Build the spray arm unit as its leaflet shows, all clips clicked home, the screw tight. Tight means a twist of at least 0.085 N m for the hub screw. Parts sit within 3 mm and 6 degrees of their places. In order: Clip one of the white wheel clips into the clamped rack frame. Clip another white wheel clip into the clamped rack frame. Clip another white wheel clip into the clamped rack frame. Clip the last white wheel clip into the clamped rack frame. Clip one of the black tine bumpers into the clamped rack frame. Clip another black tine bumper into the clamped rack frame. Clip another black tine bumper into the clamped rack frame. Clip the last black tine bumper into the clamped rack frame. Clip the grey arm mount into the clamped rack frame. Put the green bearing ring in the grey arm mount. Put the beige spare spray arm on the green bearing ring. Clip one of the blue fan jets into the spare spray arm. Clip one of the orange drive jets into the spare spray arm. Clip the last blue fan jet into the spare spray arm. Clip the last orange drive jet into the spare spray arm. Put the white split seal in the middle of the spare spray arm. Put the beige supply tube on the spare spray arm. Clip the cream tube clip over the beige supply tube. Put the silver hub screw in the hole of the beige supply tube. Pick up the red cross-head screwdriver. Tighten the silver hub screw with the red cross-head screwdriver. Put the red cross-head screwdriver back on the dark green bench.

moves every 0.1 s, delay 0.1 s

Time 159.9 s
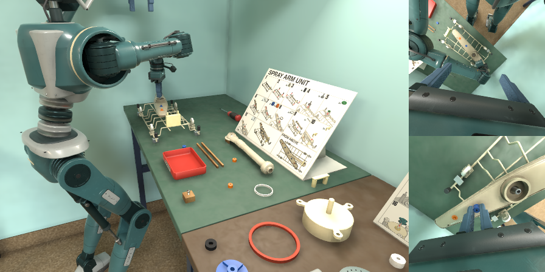C525 R445594573500600498490498400014e479525509 L439495541500600500425500566110e373469564

R500505500493500499500
R500504500493500498500
R500505500494500498500
R500505499496500499500
R500503499
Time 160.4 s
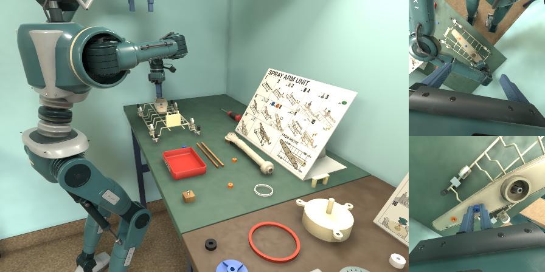C525 R445597573502599487490487401014e473527513 L438495541500600500425500566110e373469564

R500502499499500500500
hold
hold
R500499499503500501500
R500497499506500501500
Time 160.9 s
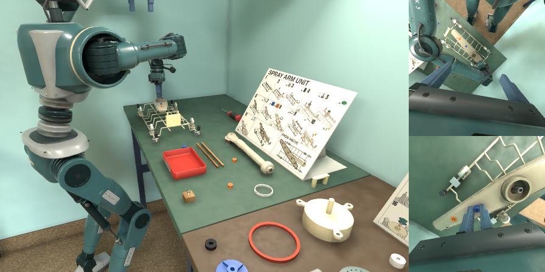C525 R444597573502599486490486401014e473527514 L438495541500600500425500566110e373469564

R501495499507500502500
R501494499508500502500
R500495499506500501500
R500497499504500501500
hold
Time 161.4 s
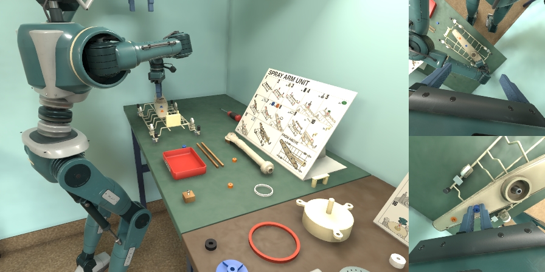C525 R444595573500600498491498400014e478525509 L439495541500600500425500566110e373469564

R500500499501500500514
R500500499500500500511
hold
hold
hold
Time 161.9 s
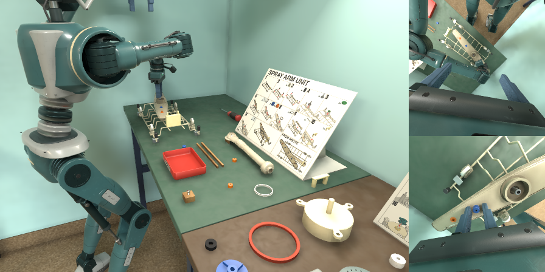C525 R445594573499600499491499400025e479525508 L439495541500600500425500566110e373469564

R500498500
R500495500
R500491500
R500488500500500500503
R503487496
R507487491
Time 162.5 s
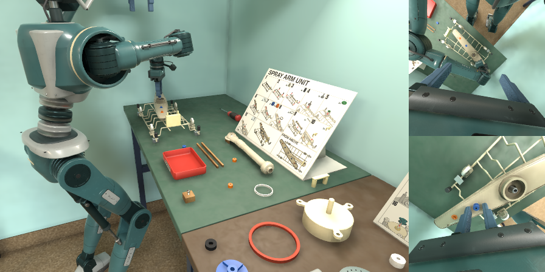C525 R445591573499600499491499400028e479524508 L439495541500600500425500566110e373469564

R514489479
R521491469
R527495461e528490462
R529499457
R531503455
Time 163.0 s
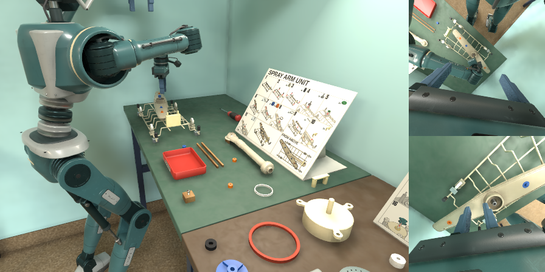C525 R453586561499600500490500400028e489519496 L439495541500600500425500566110e373469564

R531505455
R531507455
R530508455500500499500
R530508455
R530508456
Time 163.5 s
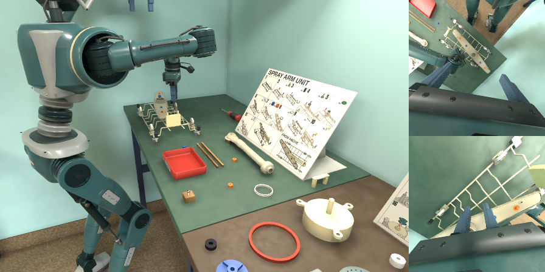C525 R469589537499600500490500400028e501520470 L439495541500600500425500566110e373469564

R531508456e505504447
R531509455e501504446
R531508454e497506446
R530508454
R530508456
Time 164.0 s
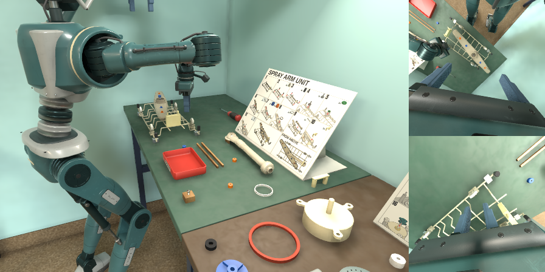C525 R486593510499600500491500400028e502524436 L439495541500600500425500566110e373468565

R530508455
R530508455499500499500
R530508454
R530508454
R530508455
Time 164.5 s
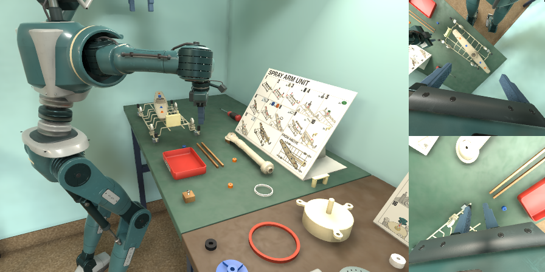C525 R500597489500600500491500400028e495528416 L439495541500600500425500566110e373468565

R530508455499501500500
R530508455e479508473
R531508455e479508476
R530507456e481508481
R528507458
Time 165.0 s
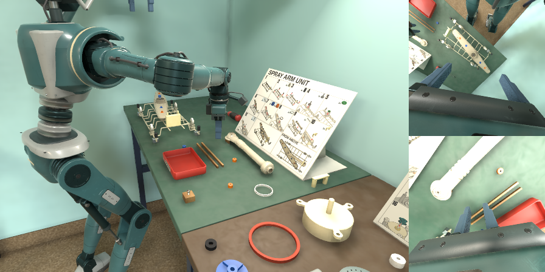C525 R517602463499600500490500401028e481532398 L439495541500600500425500566110e373469564

R526509461
R519510471
R512509483
R506508491
R502506497
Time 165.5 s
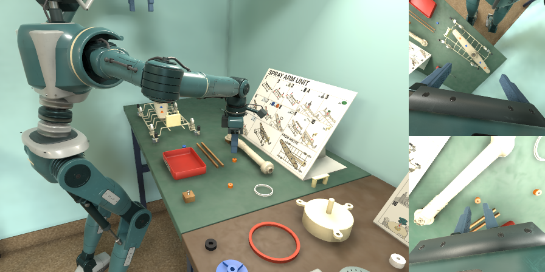C525 R527606448499600500490500401028e478533395 L439495541500600500425500566110e373469564

hold
hold
hold
hold
R499505501
R499510502
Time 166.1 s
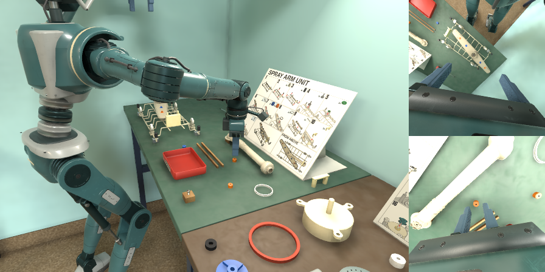C525 R527608447500600500490500401028e478533395 L439495541500600500425500566110e373469564

R499516502
R499518502
R500514501
R500509500
R500504500
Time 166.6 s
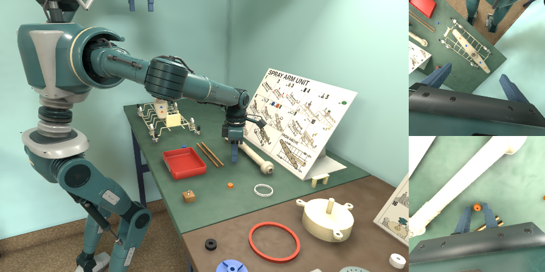C525 R527615448500600500490500401028e480532397 L439495541500600500425500566110e373469564

hold
hold
R500500500500499500472
hold
hold
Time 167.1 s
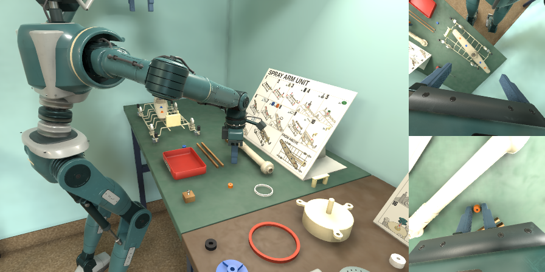C525 R527616448500600500491500400014e481532397 L439495541500600500425500566110e373469564

hold
hold
hold
R500496500
R500491500
R500484500
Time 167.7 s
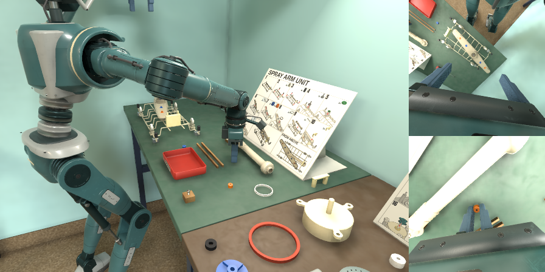C525 R527615448500600500491500400013e480532397 L439495541500600500425500566110e373469564

R500479501
R497477505
R493478511
R487483522
R480487533
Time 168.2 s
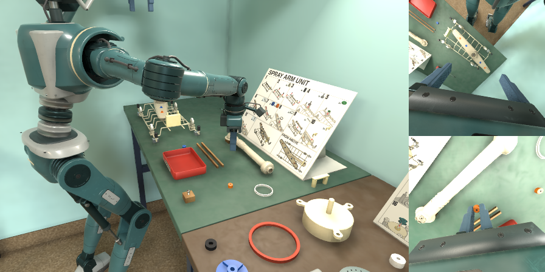C525 R524603453500600500491500400013e479532396 L439495541500600500425500566110e373469564

R475491542
R472492546
R471493547
R471493546501501500500
R472494546e522492531 Le500499500
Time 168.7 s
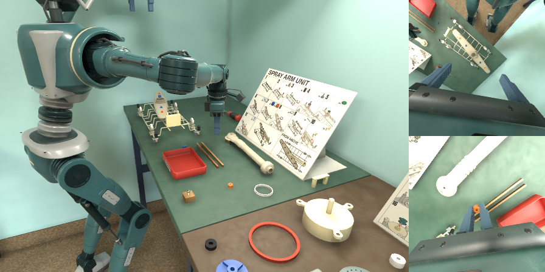C525 R511599474500600499491499400013e486531404 L439495541500600500425500566110e373469564

R471493548
R472492547
R471493547
R471493547
R470493548e515489550
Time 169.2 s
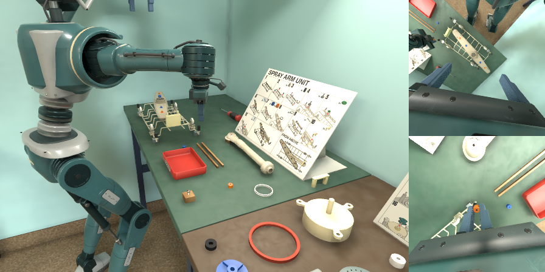C525 R497596498500600499490499401013e498526423 L439495541500600500425500566110e373469564

R471493548e511487553
R471492547
R471492547501499501500
R471493547
R471493547
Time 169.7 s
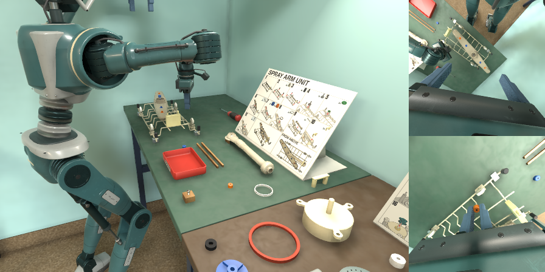C525 R482592523500600499490499400013e503521451 L439495541500600500425500566110e373470564

R471493547
R471493547
R472493546
R471492546e481495548
R471493546e477496548
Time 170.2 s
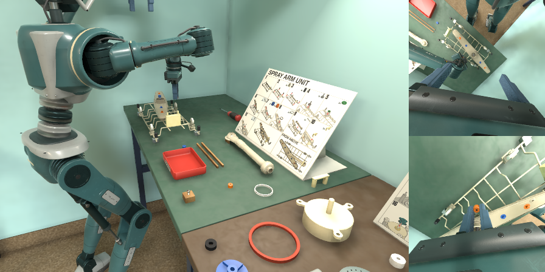C525 R467588548500600499491499400013e498520479 L439495541500600500425500566110e373470564

R471495547e475499544
R471498547
R472500547
R472501546
R473502544
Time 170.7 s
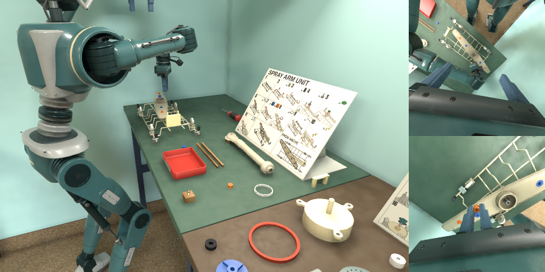C525 R450586575500600499490499400013e479521508 L439495541500600500425500566110e373469564

R475504541
R482506530
R489508519
R497507509
R500506503
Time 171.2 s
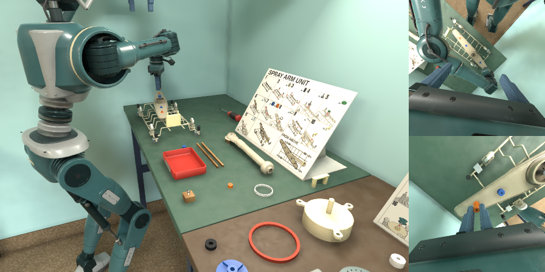C525 R442589589500600500491500400013e465525519 L439495541500600500425500566110e373469564

hold
hold
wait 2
R500502499
R500504499
R500506499
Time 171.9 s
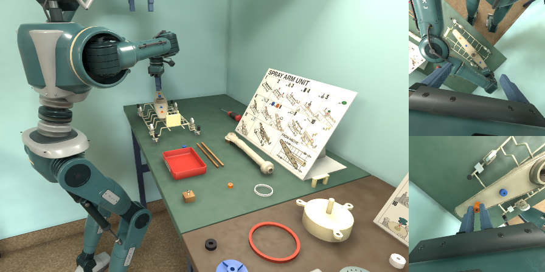C525 R442590589500600500491500400013e465525519 L439495541500600500425500566110e373469564

R500505499
R500504500
R500504500
R500504500
R500505500
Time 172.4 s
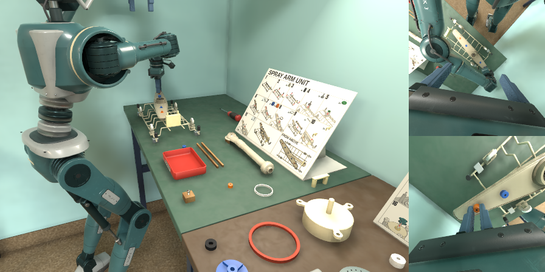C525 R442593589500600500491500400013e465527519 L439495541500600500425500566110e373469564

R500505500498501500500
R499505500497500499500
R499506500496500499500
R500506500495500499500
R500506500495500499500
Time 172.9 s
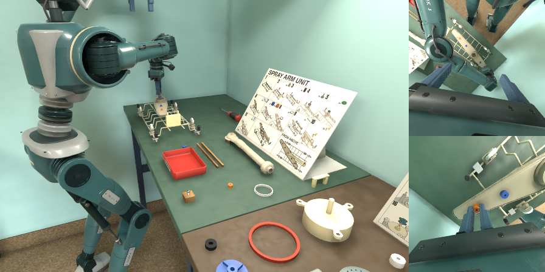C525 R441596589501600496490497401013e462529521 L439495541500600500425500566110e373469564

R500506500495500499500
R500506500495500499500
R500506499496500499500
R501506499496500499500
R501506499496500499500
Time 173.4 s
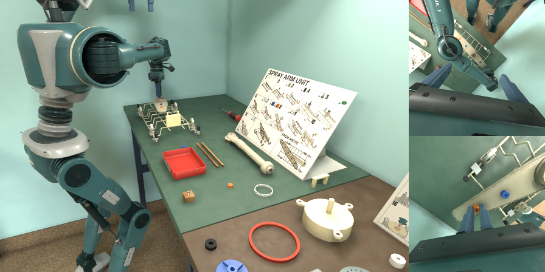C525 R441599589502599487490487401013e454532524 L439495541500600500425500566110e373469564

R500505499497500499500
R500504499
hold
hold
hold
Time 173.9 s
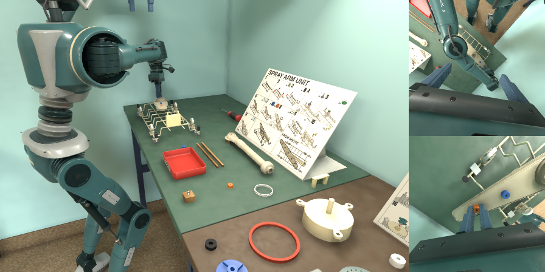C525 R442600589503599484490484402013e452533525 L439495541500600500425500566110e373469564

R500498499501500500500
R500495499503500501500
R501491499507500502500
R501488499509500502500
R501488499508500502500
R500491498506500502500
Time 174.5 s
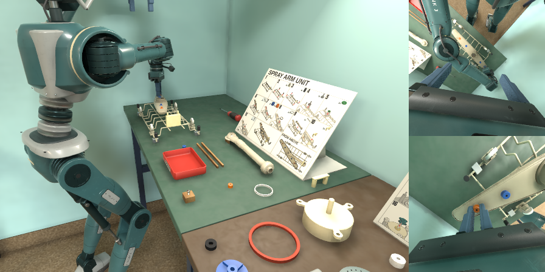C525 R442597589502600493491493401013e460530522 L439495541500600500425500566110e373469564

R500494498504500501500
hold
hold
R501500499500500500514
R500500499500500500511
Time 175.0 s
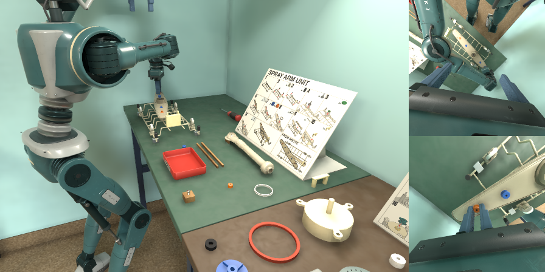C525 R441594589500600500491500400013e465528519 L439495541500600500425500566110e373469564

hold
hold
R500498500
R500491500
R500483500
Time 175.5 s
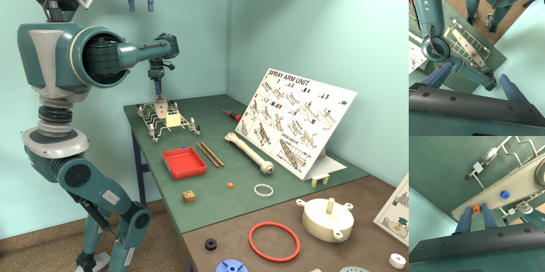C525 R441594589500600499491499400024e465527519 L439495541500600500425500566110e373469564

R500479500
R500480500
R500488500
R500495500
hold
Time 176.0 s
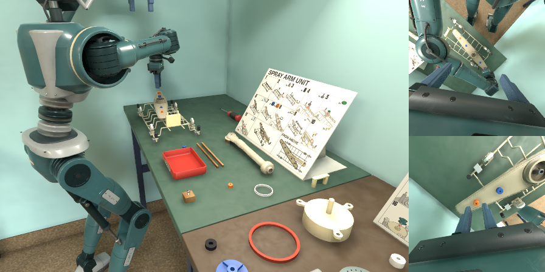C525 R441586589500600500491500400024e465523519 L439495541500600500425500566110e373469564

hold
B498499499
B490497490
B476494474
B462491460
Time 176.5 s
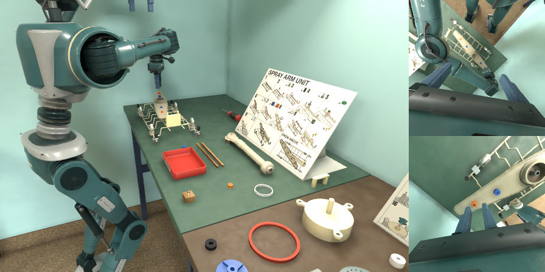C525 R443586583500600499488499401024e464523512 L439496536500600499427500568110e373469560

B456490454
B460491458
B473494472
hold
hold
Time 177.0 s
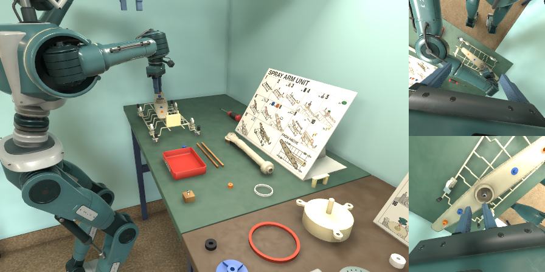C525 R446585558500600500476500403024e459523486 L436495511500600500436500577110e374469545

hold
hold
hold
hold
hold
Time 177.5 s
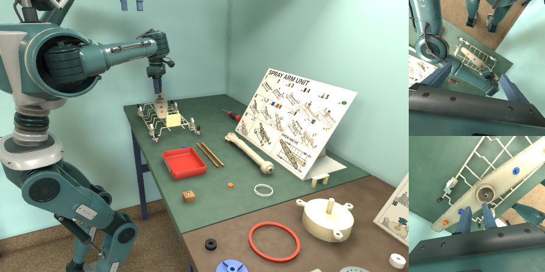C525 R446585560500600500476500403024e459523487 L436495513500600500436500576110e374469546

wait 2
R500499500
R500498500
R500496500
R500495499500500500503
R502495496
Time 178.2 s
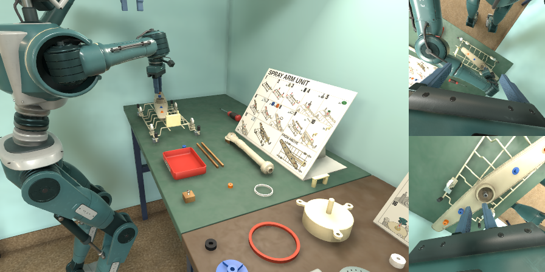C525 R446584560500600500476500403024e459522487 L436495513500600500436500576110e374469546

R505495490500499500500
R510496478500498500500
R514498466500497500500
R519500456500496500500
R521501452500496500500
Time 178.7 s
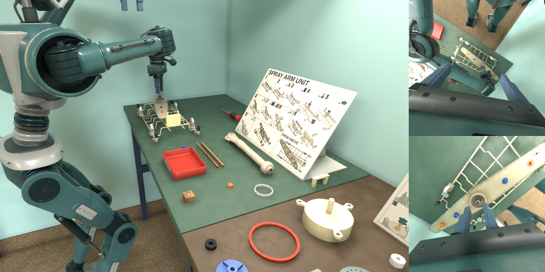C525 R450583551500600500479500402027e467520479 L436495513500600500436500576110e374469546

R522501450500496500500
R521500450499496500500
R521500450499495500500
R521501450499495500500
R522502449499496500500
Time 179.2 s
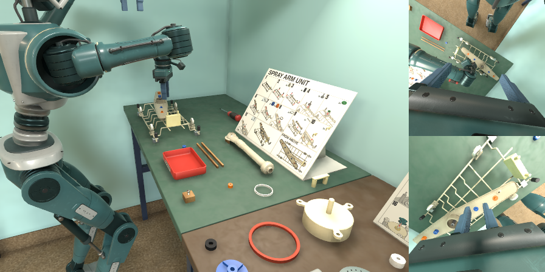C525 R460583525500600500486500401027e482518455 L436495513500600500436500576110e374469546

R521501449500496500500
R521500450500495500500
R521501450499495500500
R520507452499496500500e500504449
R519514455499497500500e497506453
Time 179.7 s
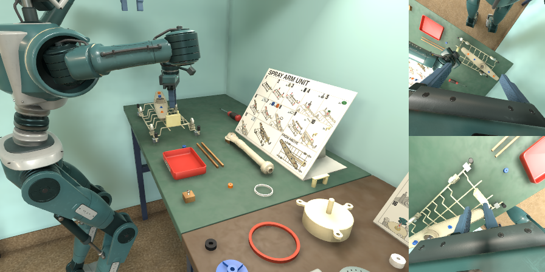C525 R471583499500600501495501400027e487519426 L436495513500600500436500576110e374469546

R517524461499497500500e496511459
R515532466499497500500e495514468
R513537470499497500500
R511537473500497500500
R508531481
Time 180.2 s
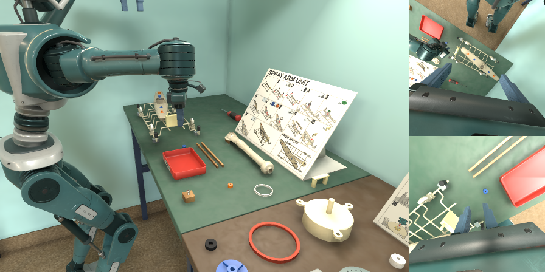C525 R479597479500600500500500400027e485525406 L436495513500600500436500576110e374469545

R505524488
R502514495
R501507498
R500503500
hold
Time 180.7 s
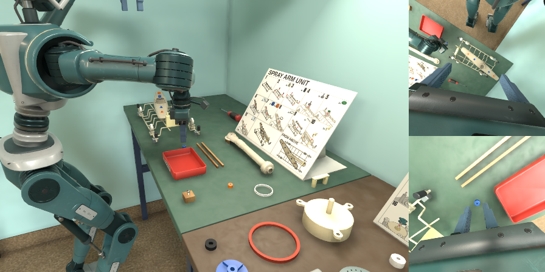C525 R482608473500600500502500400027e484529402 L436495513500600500436500576110e374469545

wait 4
R500499501
hold
hold
hold
R500506500
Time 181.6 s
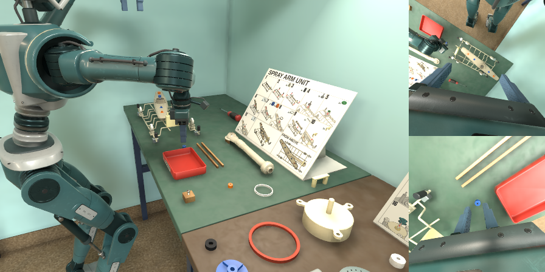C525 R481607473500600500502500400027e484529402 L436495513500600500436500576110e374469545

R500512500
R500517499
R500518499
R500514499
R500508500
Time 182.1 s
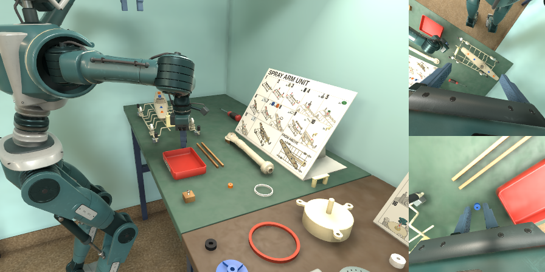C525 R482614473500600500502500400027e484532403 L436495513500600500436500576110e374469545

hold
hold
R500500500
R500500500500499500472
hold
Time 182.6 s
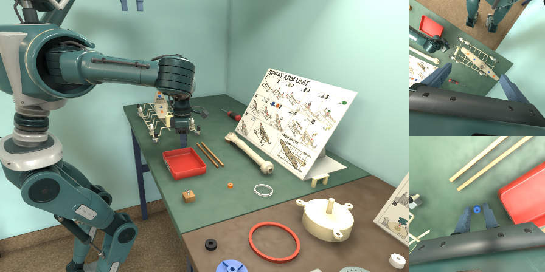C525 R482616473500600500502500400027e484532404 L436495513500600500436500576110e374469545

hold
hold
hold
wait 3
R500496500
R500491500
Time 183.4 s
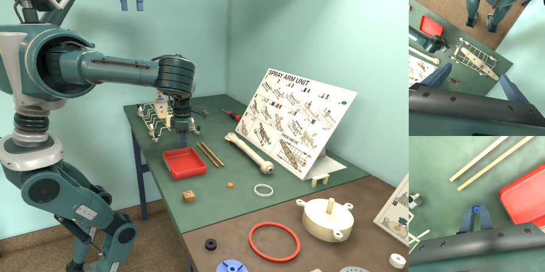C525 R482615473500600500502500400014e484532403 L436495513500600500436500576110e374469545

R500484500e500490497
R499478501
R498473503
R496470508
R492465517
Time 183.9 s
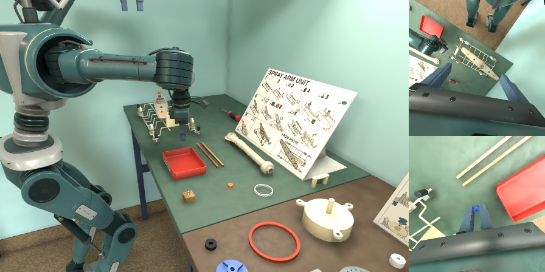C525 R481603474500600501502501400014e484527403 L436495513500600500436500576110e374469545

R488463525
R485462531
R483464534
R480472539500501501500e505485540
R478482543e503487546
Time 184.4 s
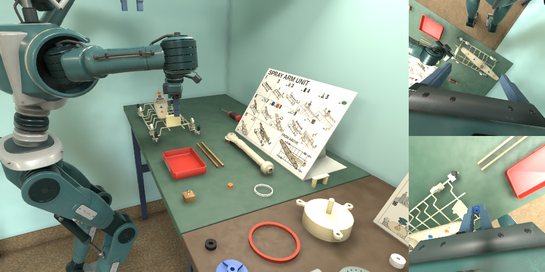C525 R474586488500600500503500400014e486521414 L436495513500600500436500576110e374469545

R476492548e500490553
R476500550
R476504550
R475506549
R475508547
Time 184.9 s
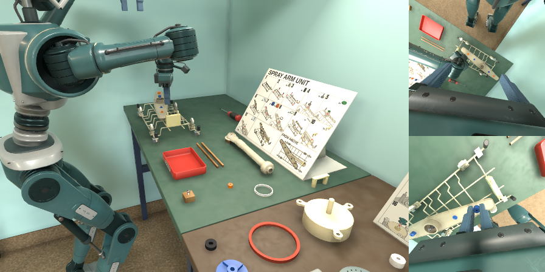C525 R462584514500600499502499400014e486518441 L436495513500600500436500576110e374469546

R478508544
R484509533
R490510521
R496508510
R499506503
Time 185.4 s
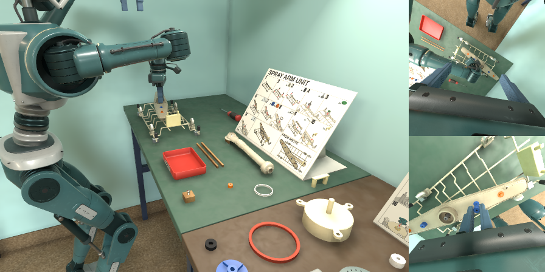C525 R453588531500600500502500400014e479521462 L436495513500600500436500576110e374469546

hold
hold
hold
R500501500
R500503499
R500505498
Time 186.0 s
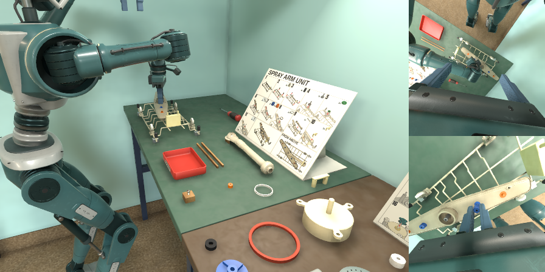C525 R453590532500600500502500400014e479522463 L436495513500600500436500576110e374469546

R500505498
R500505499
R500505500
R500505500
R500504500
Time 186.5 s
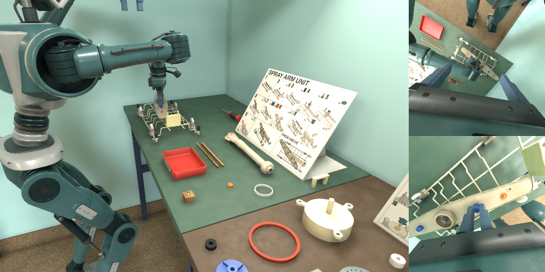C525 R453592531500600500502500400014e479523463 L436495513500600500436500576110e374469546

R500504500
R500505500
R500505500501500500500
R500504500503500501500
R500503500505500501500
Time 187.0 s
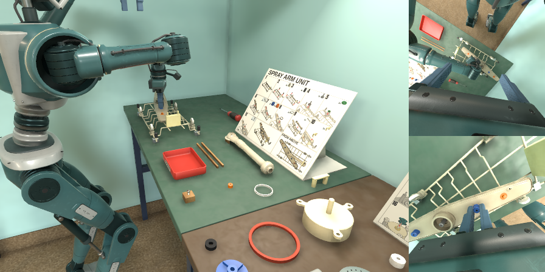C525 R453595531500600500502500400014e479524463 L436495513500600500436500576110e374469546

R500504499506500501500
R500504499506500501500
R500504500505500502500
R500504500504500501500
R500504500
